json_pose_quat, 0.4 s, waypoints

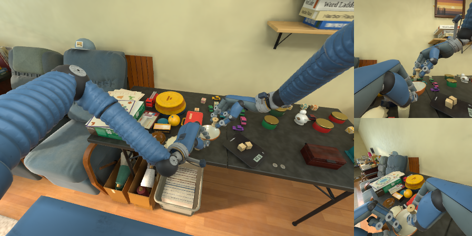R 732 -58 219, -33 55 -77, 87 50 -1, 11, tips 27 49 197, 29 99 200, 11 73 101, -19 69 90. L 647 -18 160, 48 -52 -70, -87 -21 -44, 0, tips 28 -63 197, 31 -87 200, 11 -72 101, -19 -69 90. Camera 105 18 763, 74 16 -66, 21 -98 0
{"right": {"position": [0.732, -0.058, 0.219], "rotation": [0.297, -0.472, -0.813, -0.164], "gripper": 0.011, "thumb": [0.027, 0.049, 0.197], "index": [0.029, 0.099, 0.200], "middle": [0.011, 0.073, 0.101], "ring": [-0.019, 0.069, 0.090]}, "left": {"position": [0.647, -0.018, 0.160], "rotation": [0.030, 0.676, -0.627, 0.386], "gripper": 0.000, "thumb": [0.028, -0.063, 0.197], "index": [0.031, -0.087, 0.200], "middle": [0.011, -0.072, 0.101], "ring": [-0.019, -0.069, 0.090]}}

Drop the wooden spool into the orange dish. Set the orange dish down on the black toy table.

{"right": {"position": [0.720, -0.016, 0.177], "rotation": [0.298, -0.454, -0.824, -0.160], "gripper": 0.000, "thumb": [0.029, 0.069, 0.191], "index": [0.032, 0.078, 0.193]}, "left": {"position": [0.642, 0.009, 0.154], "rotation": [-0.035, 0.655, -0.638, 0.404], "thumb": [0.032, -0.082, 0.191], "index": [0.034, -0.066, 0.192], "middle": [0.011, -0.071, 0.101]}}
